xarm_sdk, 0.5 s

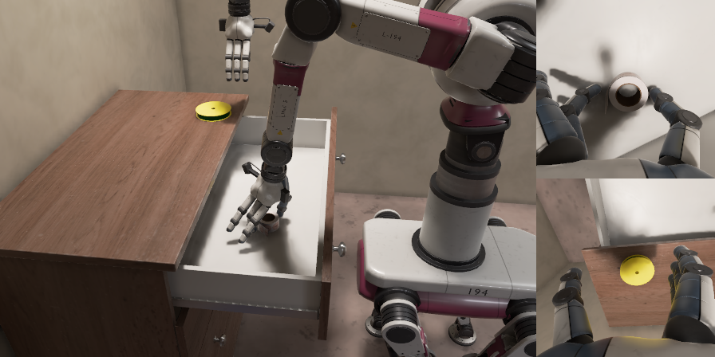R 639 -217 299, 0 -1 -100, 1 100 -1, 126, tips 0 -76 145, 23 74 147, 0 74 147, -23 74 147. L 523 129 24, 13 -11 -98, -64 -76 0, 71, tips 0 45 145, 23 -102 129, 0 -44 147, -23 -102 129. Camera 380 1049 755, 13 -83 -55, -99 -14 -2
right.set_servo_cartesian([638.8, -217.5, 299.3, -179.7, -0.1, 179.5])
right.set_gripper_position(850)
right.move_thumb(0.0, -76.0, 144.6)
right.move_index(23.0, 74.0, 146.6)
right.move_middle(0.0, 73.9, 146.6)
right.move_ring(-23.0, 74.3, 146.6)
left.set_servo_cartesian([523.4, 128.6, 23.7, 179.9, -9.9, -40.1])
left.set_gripper_position(480)
left.move_thumb(0.0, 45.2, 144.9)
left.move_index(23.0, -102.0, 129.2)
left.move_middle(0.0, -43.7, 146.8)
left.move_ring(-23.0, -102.1, 129.2)

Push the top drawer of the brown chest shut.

right.set_servo_cartesian([638.7, -217.6, 299.5, -179.7, -0.1, 179.5])
right.move_thumb(0.0, -75.9, 144.7)
right.move_index(23.0, 73.9, 146.7)
right.move_middle(0.0, 74.0, 146.5)
right.move_ring(-23.0, 73.6, 146.6)
left.set_servo_cartesian([517.5, 128.9, 108.4, 177.7, -10.3, -35.9])
left.set_gripper_position(485)
left.move_thumb(0.0, 45.3, 144.9)
left.move_index(23.0, -102.0, 129.4)
left.move_middle(0.0, -44.1, 146.8)
left.move_ring(-23.0, -102.0, 129.3)
